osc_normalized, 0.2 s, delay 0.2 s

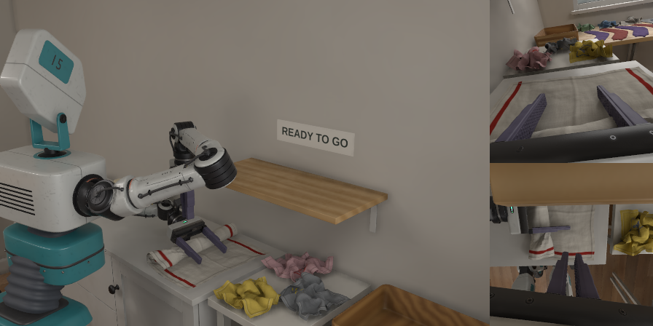R 320 -280 239, 0 -1 -100, -39 -92 0, 13. L 422 -288 61, -22 -91 -35, -97 23 1, 100. Base. Camera -827 -1206 839, 81 51 -29, 53 -85 -1

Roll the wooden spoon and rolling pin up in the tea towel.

[0.000, 0.000, 0.000, 0.000, 0.000, 0.000, -0.33, 0.000, 0.006, 0.115, -0.006, -0.004, 0.013, -0.56, 0.000, 0.000, 0.000]
